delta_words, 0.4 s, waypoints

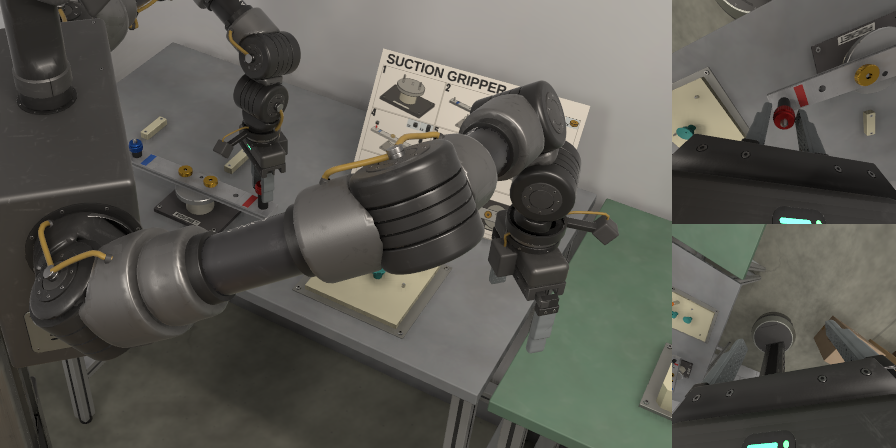R 256 893 847, 0 100 0, 26 0 -97, 110. L -97 1190 1420, 0 100 0, -44 0 90, 34. Base. Camera 1311, 2 67 74, 100 -3 0

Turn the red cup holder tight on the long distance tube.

R right 0 L up 1 ccw 57 B500500500
